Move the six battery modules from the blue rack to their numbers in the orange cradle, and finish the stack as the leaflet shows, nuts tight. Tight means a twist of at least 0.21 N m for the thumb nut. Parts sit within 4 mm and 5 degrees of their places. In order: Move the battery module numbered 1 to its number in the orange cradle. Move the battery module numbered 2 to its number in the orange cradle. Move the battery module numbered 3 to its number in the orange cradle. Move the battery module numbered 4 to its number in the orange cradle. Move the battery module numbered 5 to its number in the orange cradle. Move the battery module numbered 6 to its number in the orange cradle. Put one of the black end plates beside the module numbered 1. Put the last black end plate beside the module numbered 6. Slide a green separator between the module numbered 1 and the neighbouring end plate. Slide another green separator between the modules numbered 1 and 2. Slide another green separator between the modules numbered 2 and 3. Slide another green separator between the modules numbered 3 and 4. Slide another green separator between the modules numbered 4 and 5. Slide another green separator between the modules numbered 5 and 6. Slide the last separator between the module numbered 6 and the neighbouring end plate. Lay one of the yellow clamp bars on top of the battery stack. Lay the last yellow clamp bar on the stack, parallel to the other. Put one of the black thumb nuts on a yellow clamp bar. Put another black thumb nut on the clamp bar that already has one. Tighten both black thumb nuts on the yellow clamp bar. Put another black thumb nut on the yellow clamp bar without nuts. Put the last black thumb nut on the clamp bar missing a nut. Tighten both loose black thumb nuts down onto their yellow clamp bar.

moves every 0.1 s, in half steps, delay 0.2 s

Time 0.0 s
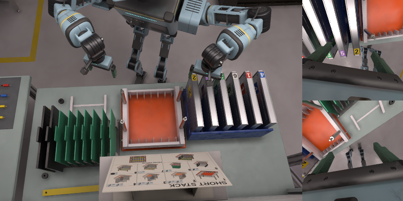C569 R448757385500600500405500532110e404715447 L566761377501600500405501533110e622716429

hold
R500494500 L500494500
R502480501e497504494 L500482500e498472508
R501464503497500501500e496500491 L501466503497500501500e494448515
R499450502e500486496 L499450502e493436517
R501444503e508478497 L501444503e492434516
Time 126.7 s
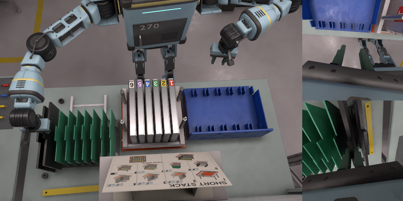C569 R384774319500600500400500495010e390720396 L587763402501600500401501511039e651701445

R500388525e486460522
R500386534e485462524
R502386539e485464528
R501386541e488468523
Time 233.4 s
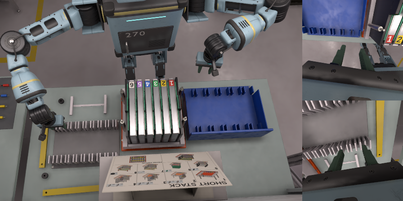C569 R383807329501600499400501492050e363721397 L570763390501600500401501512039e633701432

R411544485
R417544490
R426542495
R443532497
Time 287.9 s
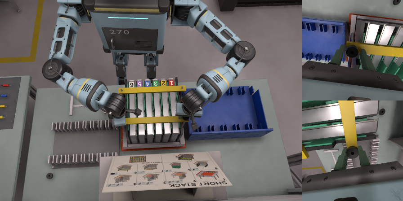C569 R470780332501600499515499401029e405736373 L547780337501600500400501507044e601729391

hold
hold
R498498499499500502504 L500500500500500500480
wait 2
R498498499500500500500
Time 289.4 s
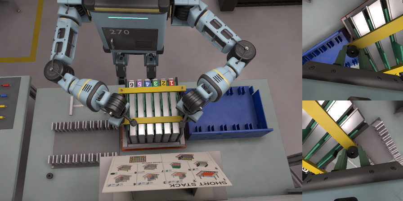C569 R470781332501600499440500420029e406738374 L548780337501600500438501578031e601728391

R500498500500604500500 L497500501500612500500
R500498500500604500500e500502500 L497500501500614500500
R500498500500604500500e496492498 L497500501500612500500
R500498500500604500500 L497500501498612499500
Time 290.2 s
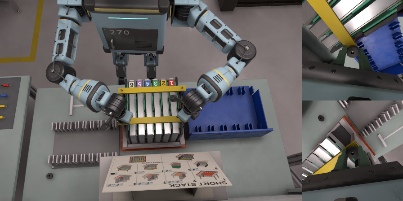C569 R470781332501600499419502558029e407741374 L548780337501600500582499557031e601727391

R500498500500606500500 L497500501500610500500
R500498500500606500500e502512501 L497500501500612500500
R500498500500604500500 L497500501498612499500
R500498500500580500500 L497500501498586499500e500494500
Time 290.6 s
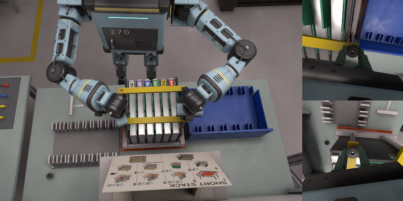C569 R470781332501600499484501599029e407741374 L547780337500600500598500478031e601727391

R500498500500540500500 L497500501500544500500
L497500501500514500500
hold
hold
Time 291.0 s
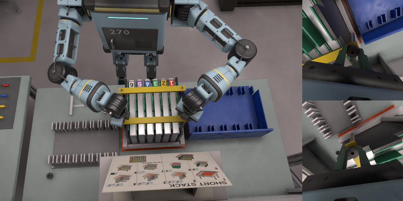C569 R470781332501600499520501598029e408743375 L547780337500600500582500442031e601726391

R500500500500500500510 L497500501500500500510
L497500501500500500508
hold
hold
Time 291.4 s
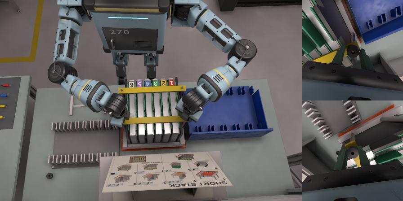C569 R470781332501600499520501598029e408743375 L547780337500600500582500442040e601726391

hold
hold
R500500500500476500500 L500500500500476500500
R498500499500432500500 L500500500500432500500
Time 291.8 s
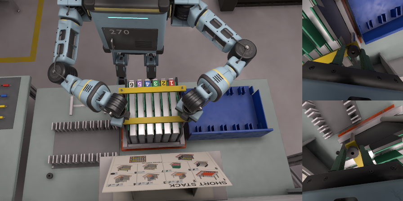C569 R470781332501600499520501598039e408743375 L547780337500600500582500442039e601726391

R498500499500402500500 L500500500500400500500
R499498502500392500500e491482495 L500498500500392500500
R499498502500392500500 L500500500500390500500e500496500
R500500500500392500500 L502500501500390500500
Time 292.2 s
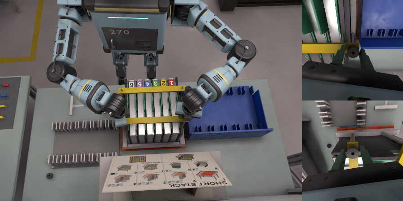C569 R470781332501600499458502591039e407740374 L547780337500600500600500502039e601727391

R500498500500388500500 L500498500500388500500
R500502500500388500500 L500502500500388500500
R500500500500390500500e496484495 L500500500500390500500
R500500500500392500500 L500498500500390500500e500498500
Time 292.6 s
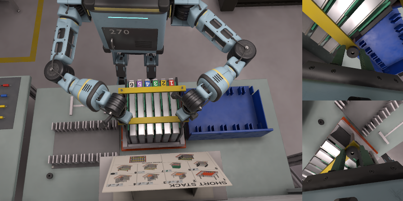C569 R470781332501600499405502532039e406738374 L547780337501600500566499575039e601727391

R500498500500390500500 L501498498500390500500
R498498499500390500500 L501500498499388502500
R498500499502390501500 L500502500499390502500e502502501
R500500500502390501500 L500500500500390500500
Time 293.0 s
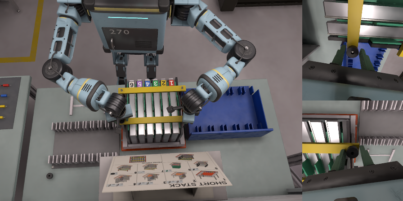C569 R470780332501600499412501453039e405735374 L547780337501600500490500600039e601728391

R502500501500388500500 L500498500500388500500
R500500500500392500500e496486498 L500500500500390500500
R500500500500390500500 L499500502500390500500e500498500
R500500500500390500500 L499500502499390502500
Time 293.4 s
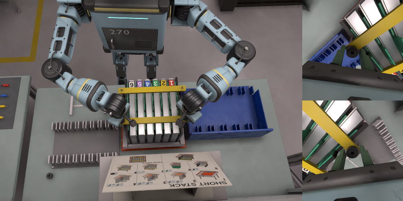C569 R470781332501600499474500403039e405733373 L547780337501600500421501561039e601729391

R500500500500390500500 L500500500499388502500
R500500500500390500500 L500502500502388501500
R500500500500390500500 L500500500502390501500e498500499
R498500499500390500500 L500498500499390502500
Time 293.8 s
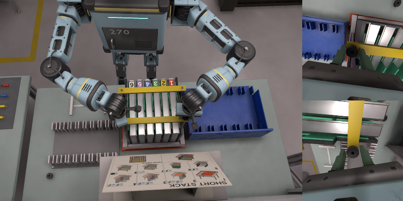C569 R470781332501600499552499415039e405731373 L547780337501600500401501483039e601729391

R498500499500388500500e496488498 L500498500499388502500
R500500500500388500500 L500502500500388500500
R502500501500390500500 L500502500500390500500e501500498
R500498500500390500500 L500498500500390500500
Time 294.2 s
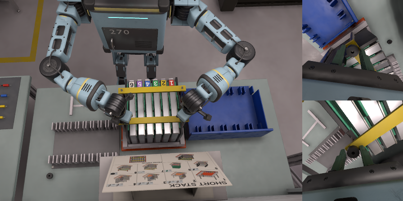C569 R470781332501600499598499480039e404730373 L547780337501600500445501416039e601730391

R500500500500392500500 L500498500500390500500
R500498500500390500500e499490502 L500500500500388500500
R500500500500414500500 L500500500499414502500
R501500498500456500500 L500500500500456500500
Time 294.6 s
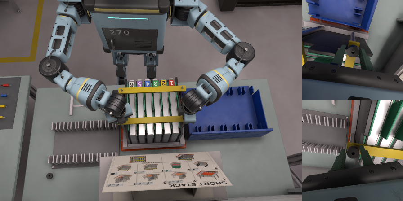C569 R470781332501600499582500558039e404729373 L547780337501600500524500403039e601730391

R500504500 L500502500500488500500
hold
hold
L500500500
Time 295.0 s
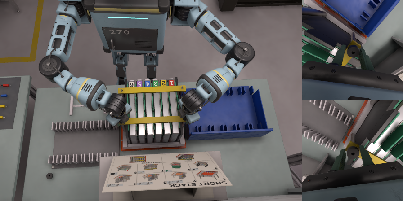C569 R470781332501600499569500572039e404728373 L547780337501600500542500409039e601731391

R500500500500500500484 L500500500500500500484
hold
hold
hold
R498500499500508500500 L499500502500508500500
